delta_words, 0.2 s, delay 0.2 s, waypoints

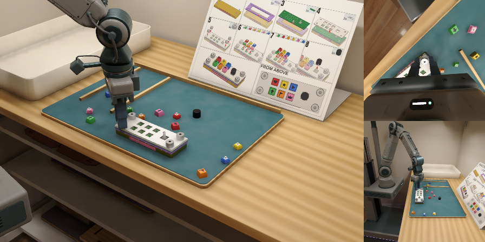R -144 598 1000, 0 100 0, -28 0 96, 24. Camera 1428, 0 52 86, 100 0 0

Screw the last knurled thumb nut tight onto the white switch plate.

R right 0 ccw 50
